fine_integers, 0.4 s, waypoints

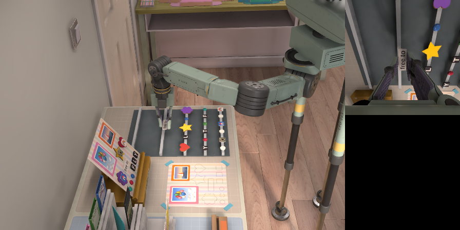R 726 -127 56, 0 0 -100, -93 38 0, 18. Base. Camera 1050 1100 1031, -22 -77 -60, -95 32 -6
72600,-12669,5638,-17539,26035,-30,1848,0,0,0

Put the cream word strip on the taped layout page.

69705,2829,6387,-17561,26043,2,1251,-8,-13,1
